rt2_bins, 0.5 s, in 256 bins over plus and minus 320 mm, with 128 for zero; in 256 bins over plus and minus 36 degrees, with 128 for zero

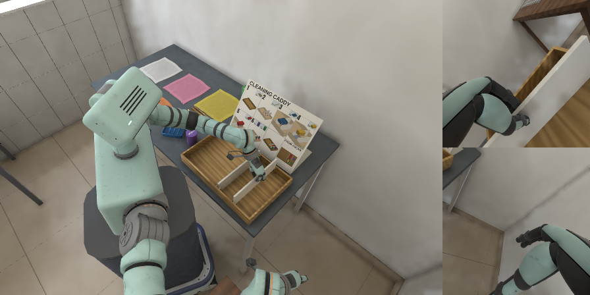R 365 -426 1002, 0 0 -100, 100 0 0, 81, tips 13 -10 103, 18 89 104, 3 90 105. L 468 -7 903, 7 1 -100, -37 93 -2, 2, tips 13 -30 104, 18 -44 105, 4 -44 105. Base. Camera 133 -517 1858, 20 59 -78, 95 -32 0

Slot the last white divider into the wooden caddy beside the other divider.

0 128 128 128 128 128 128 0 128 128 128 128 128 128 128 128 128 129 129 121 125 136 128 255 128 128 128 128 128 128 128 128 128 128 128 128
